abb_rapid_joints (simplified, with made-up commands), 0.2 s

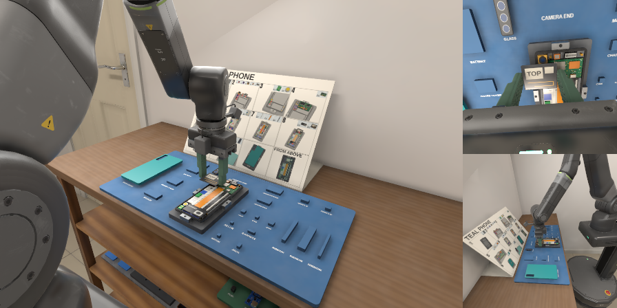R joints -18 48 94 1 38 23, 524 86 52, 0 1 -100, -10 -100 -1, 51. Torso joints 487. Camera 44 -223 384, 80 43 -43, 48 -88 1
MoveAbsJ [-18.2,48.0,94.3,0.8,37.8,23.3], v10, fine, tool0;
g_MoveTo 51.1;
Set_torso [487.1];

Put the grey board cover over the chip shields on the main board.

MoveAbsJ [-14.4,48.1,94.4,0.3,37.6,19.8], v200, fine, tool0;
g_MoveTo 46.1;
